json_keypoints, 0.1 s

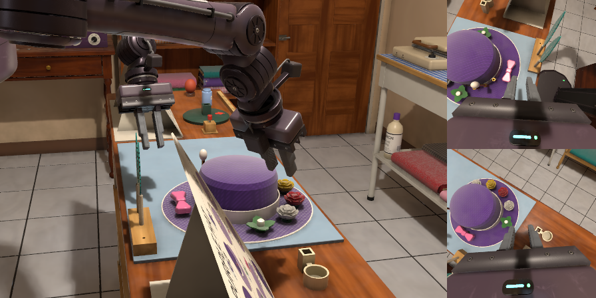R 609 -51 182, 31 39 -87, 79 -61 0, 28. L 363 138 147, 22 -52 -83, -91 -41 2, 20. Base. Camera 517 -929 546, -1 93 -36, 100 2 2
{"right": {"points": [571.5, -98.4, 285.8, 589.7, -36.6, 181.7, 627.4, -65.9, 181.9]}, "left": {"points": [337.5, 199.6, 246.5, 345.3, 129.5, 147.4, 381.5, 145.8, 146.7]}, "base": [0.0, 0.0, 0.000]}

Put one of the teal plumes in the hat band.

{"right": {"points": [571.5, -98.5, 285.8, 589.7, -36.6, 181.8, 627.4, -66.0, 181.9]}, "left": {"points": [323.7, 191.0, 243.2, 324.5, 116.0, 147.4, 362.6, 127.4, 147.0]}, "base": [-0.1, 0.0, 0.000]}
